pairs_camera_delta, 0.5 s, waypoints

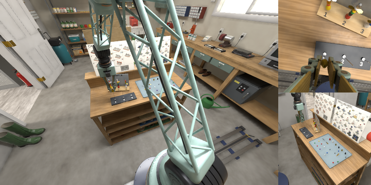R -244 -30 840, 0 72 70, 94 -24 24, 19. Camera 1583, 0 -71 -70

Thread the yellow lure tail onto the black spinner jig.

position x=+0 y=+6 z=+6 grip=-5
